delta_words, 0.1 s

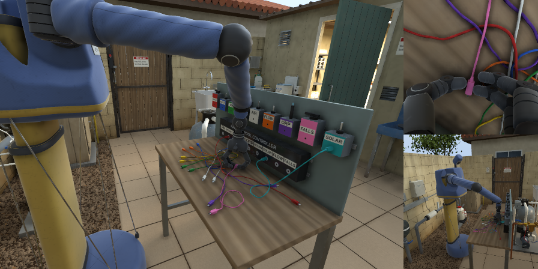R 201 547 1011, 0 100 0, -93 -1 38, 16, tips 0 -20 159, 15 23 159, -15 16 160. Base. Camera 550, 1 33 94, 100 -2 0

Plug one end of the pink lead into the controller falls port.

R down 2 tipaway 0 close 5t500504500i500500501m500495500 B500500500
